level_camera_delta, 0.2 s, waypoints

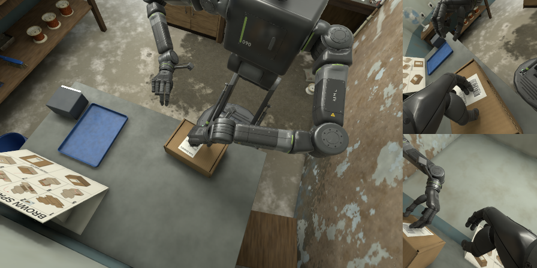R -117 730 467, -5 50 -87, -4 -87 -50, 30, tips 15 24 124, 24 69 125, 6 70 125, -10 40 66, -21 39 60. L 36 804 327, 13 99 -8, 87 -15 -48, 42, tips 14 -18 124, 24 -75 125, 6 -75 125, -10 -40 66, -21 -39 60. Base. Camera 900, 4 91 41, 100 -4 0

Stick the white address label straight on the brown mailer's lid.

R500500500500500500499t500501500i500500500m500500500r500500500l500500500 L511506515500500499502t500500500i500499500m501498501r500500500l500500500
